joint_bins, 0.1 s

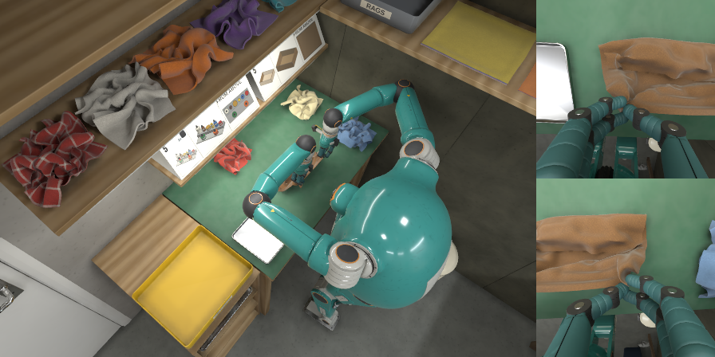R joints 65 72 -58 126 -96 88 -21, 361 -236 101, -2 1 -100, -3 -100 -1, 0, tips 0 -4 143, 12 8 146, -12 3 144. L joints 91 21 -74 95 -97 89 2, 369 -72 103, -2 0 -100, -1 -100 0, 0, tips 0 5 143, 12 -7 146, -12 -3 143. Torso joints 476. Base. Camera 11 637 1422, 30 -41 -86, -79 -61 1

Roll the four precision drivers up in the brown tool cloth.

130 126 127 125 129 131 128 0 128 128 128 128 128 128 128 128 128 128 129 129 126 130 128 125 0 128 128 128 128 128 128 128 128 128 128 128 128 128
